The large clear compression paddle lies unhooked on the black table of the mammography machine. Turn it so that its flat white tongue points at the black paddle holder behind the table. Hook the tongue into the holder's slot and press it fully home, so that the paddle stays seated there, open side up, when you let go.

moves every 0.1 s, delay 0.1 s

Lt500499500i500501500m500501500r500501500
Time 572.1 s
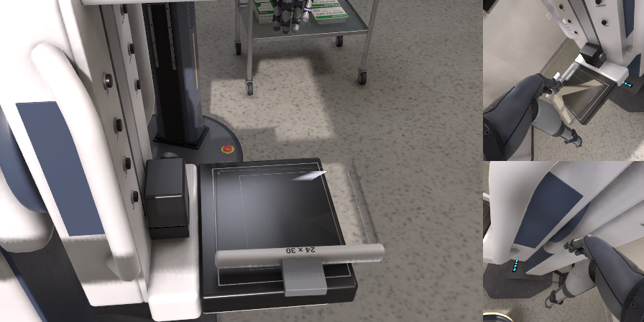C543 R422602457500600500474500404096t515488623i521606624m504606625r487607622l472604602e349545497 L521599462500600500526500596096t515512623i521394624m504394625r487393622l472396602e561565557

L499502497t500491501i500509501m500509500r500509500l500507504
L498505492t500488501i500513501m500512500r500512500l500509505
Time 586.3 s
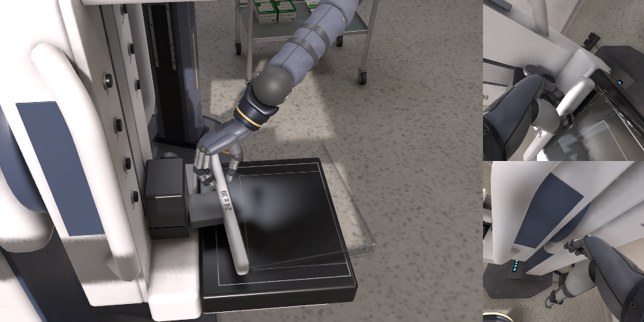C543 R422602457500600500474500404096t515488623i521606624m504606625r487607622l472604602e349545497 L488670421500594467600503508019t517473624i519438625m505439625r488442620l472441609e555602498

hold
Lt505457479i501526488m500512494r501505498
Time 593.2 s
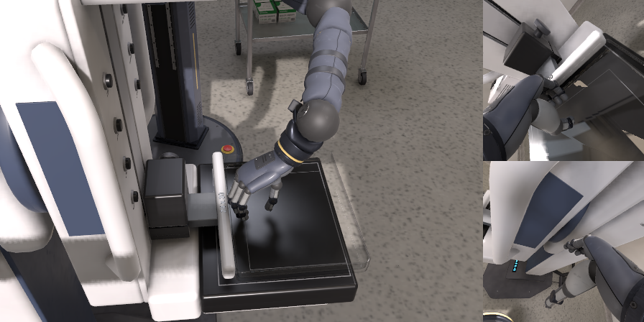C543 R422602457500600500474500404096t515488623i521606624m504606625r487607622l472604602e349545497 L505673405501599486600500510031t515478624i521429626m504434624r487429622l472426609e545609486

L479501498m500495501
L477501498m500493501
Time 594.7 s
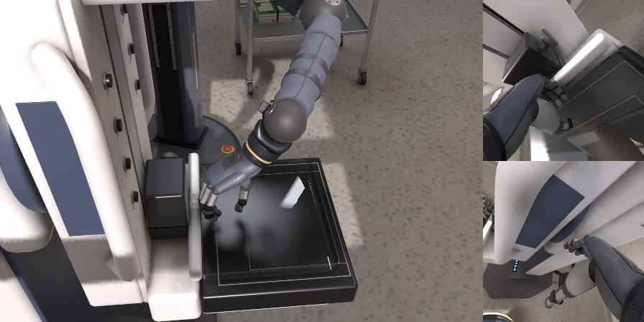C543 R423602457500600500474500404096t515488623i521606624m504606625r487607622l472604602e349545497 L492673404500599485599502510030t515478624i521429626m504437624r487429622l472426609e542611483

L498500501t500519500i500477499m499457498r500485500l501486500
L510494505t500519500i500475498m500453494r500484500l501487499
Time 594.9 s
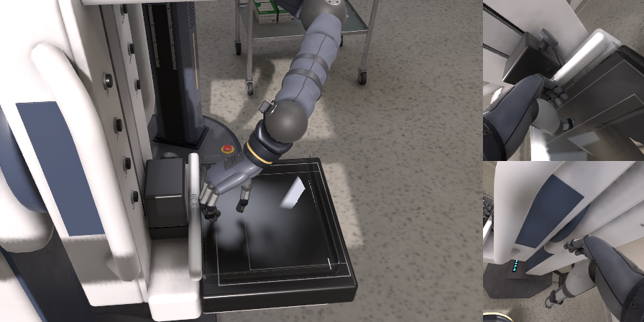C543 R423602457500600500473500404096t515488623i521606624m504606625r487607622l472604602e349545497 L493673404500599485599502510044t515484625i521422626m504428625r487421622l472419610e542611483

L522485508t500515499i501481497r500489499
L527473511t500505500i500498500m501473494l500496499
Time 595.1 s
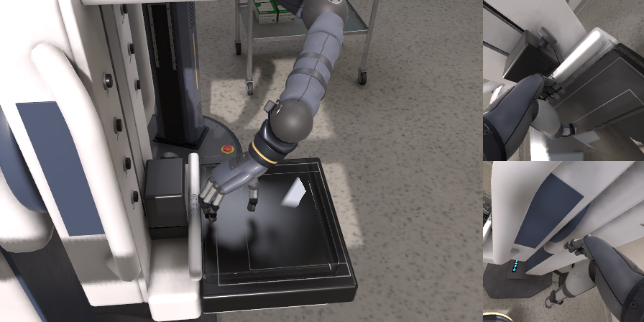C543 R422602457500600500473500404096t515488623i521606624m504606625r487607622l472604602e349545497 L497671405500599486600501510079t515497625i521404625m503402624r487411622l473411609e545609485

L531466514i500506501m501490497r500498500l500497499
L530461516t500498500m500513504l499497499
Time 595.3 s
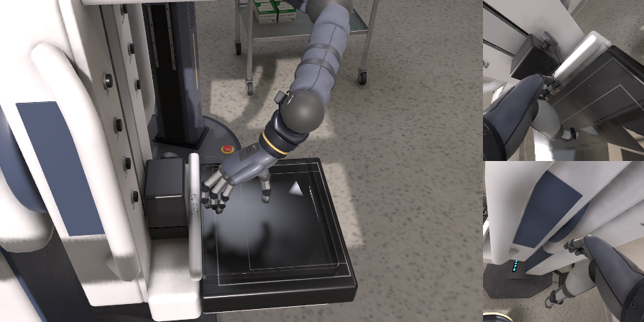C543 R422602457500600500473500404096t515488623i521606624m504606625r487607622l472604602e349545497 L503664407501599485600500509092t515500624i521402624m504385619r487408621l473408608e549604489

R501500500 L525459516i500504501m500522506
L519460515m500519505l500499500
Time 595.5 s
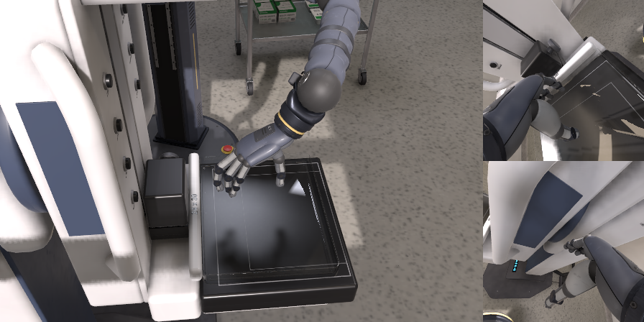C543 R422602457500600500474500404096t515488623i521606624m504606625r487607622l472604602e350545497 L510656411501599485600500509084t515499624i521407625m504393622r487407622l472407608e553599493

L513463512m500510502
R499500500 L508473508
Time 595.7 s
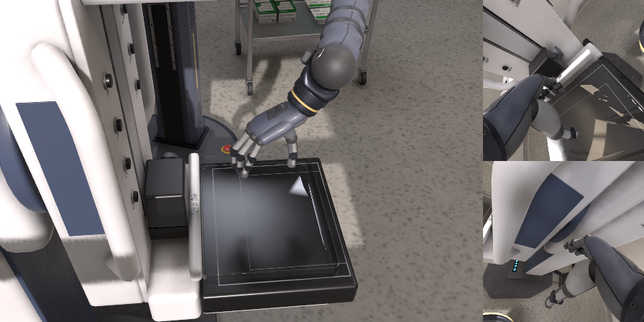C543 R422602457500600500474500403096t515488623i521606624m504606625r487607622l472604602e349545497 L514647414501599485600500509077t515499624i521408626m504406625r487408622l472406607e556595497

R500500500 L504484505
R499500500 L501493501
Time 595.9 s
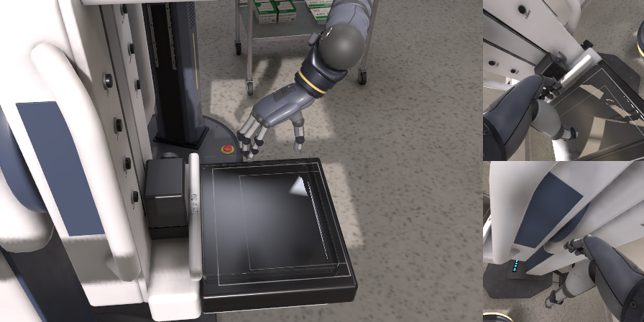C543 R422602457500600500474500404096t515488623i521606624m504606625r487607622l472604602e350545497 L515642416502599486600500509076t515499624i521408626m504408625r487408622l473407608e557594498

R499500500
L499500500
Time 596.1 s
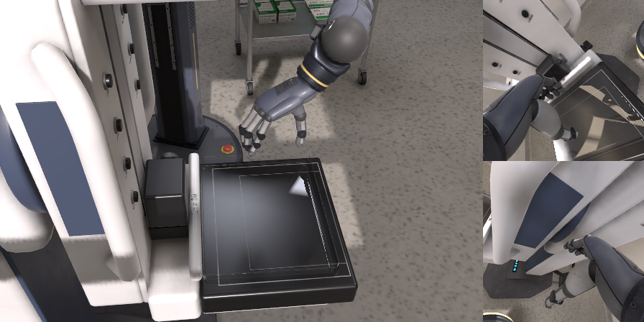C543 R422602457500600500474500404096t515488623i521606624m504606625r487607622l472604602e349545497 L515641416501599486600500509076t515499624i521408626m504408625r487408622l473407608e557594498

hold
hold
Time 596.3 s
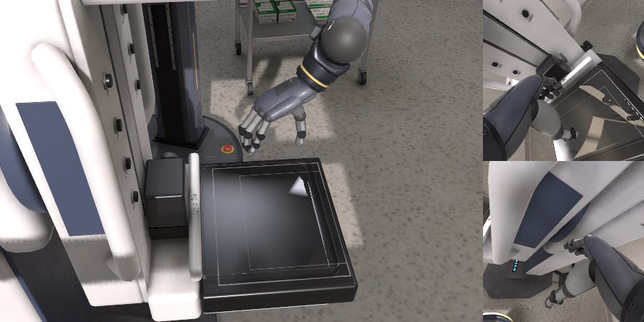C543 R422602457500600500474500404096t515488623i521606624m504606625r487607622l472604602e349545497 L515641416501599486600500509076t515499624i521408626m504408625r487408622l473407608e557594498

hold
L500500500
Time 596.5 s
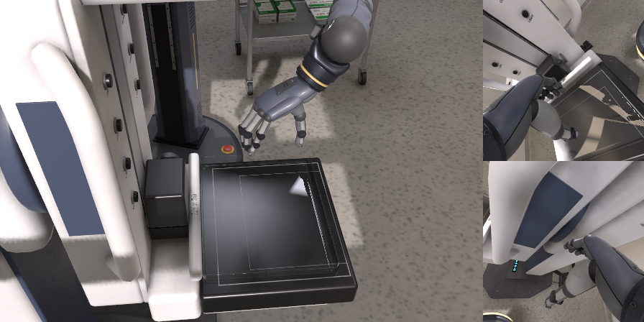C543 R422602457500600500474500404096t515488623i521606624m504606625r487607622l472604602e349545497 L515641416501599486600500509076t515499624i521408626m504408625r487408622l473407608e557594498

hold
hold
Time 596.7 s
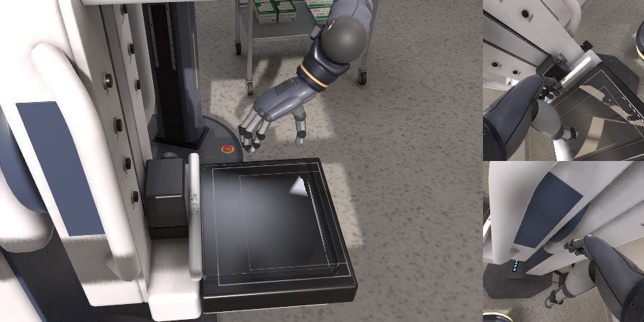C543 R422602457500600500474500404096t515488623i521606624m504606625r487607622l472604602e349545497 L515641416501599486600500509076t515499624i521408626m504408625r487408622l473407608e557594498

hold
hold
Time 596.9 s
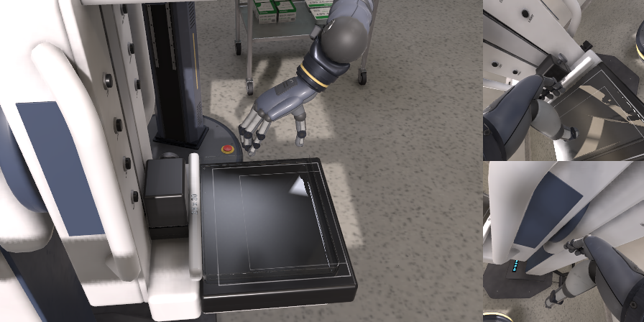C543 R422602457500600500474500404096t515488623i521606624m504606625r487607622l472604602e349545497 L515641416501599486600500509076t515499624i521408626m504408625r487408622l473407608e557594498

done
